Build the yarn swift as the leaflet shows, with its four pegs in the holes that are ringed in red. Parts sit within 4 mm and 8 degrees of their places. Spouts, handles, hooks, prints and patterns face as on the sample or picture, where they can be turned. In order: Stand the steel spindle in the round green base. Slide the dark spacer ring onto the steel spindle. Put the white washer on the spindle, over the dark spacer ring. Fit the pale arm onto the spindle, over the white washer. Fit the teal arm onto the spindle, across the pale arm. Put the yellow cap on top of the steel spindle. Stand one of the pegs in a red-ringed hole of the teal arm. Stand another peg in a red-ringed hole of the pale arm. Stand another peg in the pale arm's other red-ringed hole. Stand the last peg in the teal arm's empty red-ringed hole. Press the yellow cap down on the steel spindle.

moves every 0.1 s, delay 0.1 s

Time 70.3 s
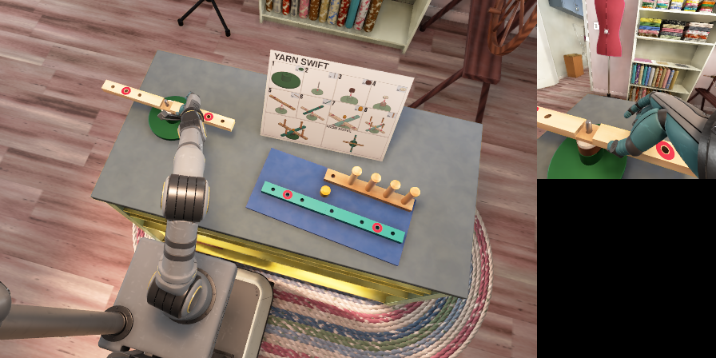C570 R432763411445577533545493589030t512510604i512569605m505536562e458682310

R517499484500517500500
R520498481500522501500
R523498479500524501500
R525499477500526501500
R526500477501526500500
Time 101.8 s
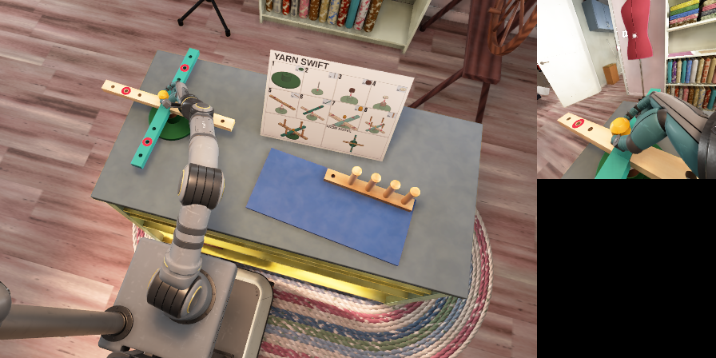C570 R417761420419557513516500599015t512519604i512557605m505538552e464695321

R501505500501499502500
R501506500
R501506500
R501506500
R500506500
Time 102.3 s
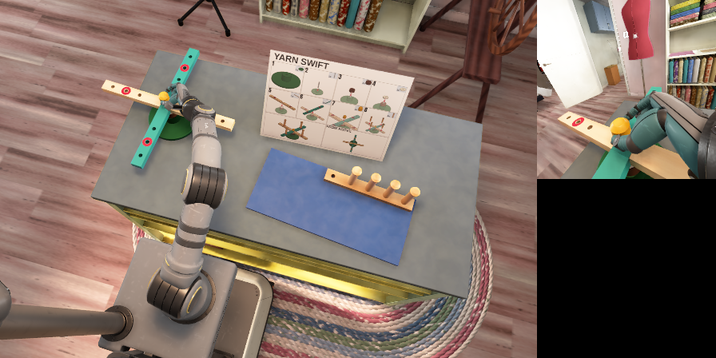C570 R417763420418556513515499599015t512519604i512557605m505538552e466697322

R500505500
R500505500
hold
hold
hold
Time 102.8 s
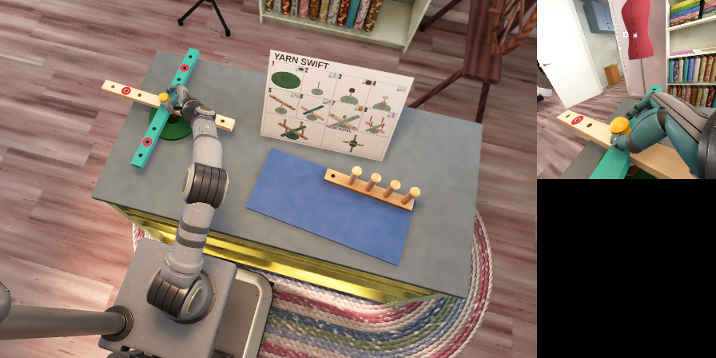C570 R417765420418556513515499599015t514519604i512557605m505538552e466698323

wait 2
Rt499505499i501494499
R501501500t499500500i500499500
Rt500499500i500501500
Rt500499500i500502500
R500500500t500498500i500502500
Rt500497500i500503500
Rt499492500i500509500m500499504
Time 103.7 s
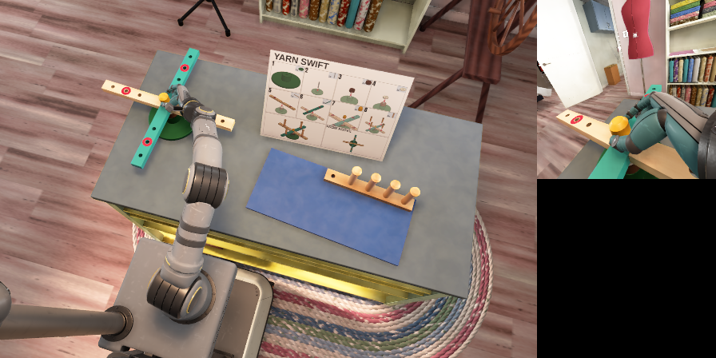C570 R417765420418556513516499599020t514516604i512560605m505538552e466698323

Rt499494500i500508500m500498506
Rt499497500m500498506
Rm500500505
Rm500501504
Rm500501503
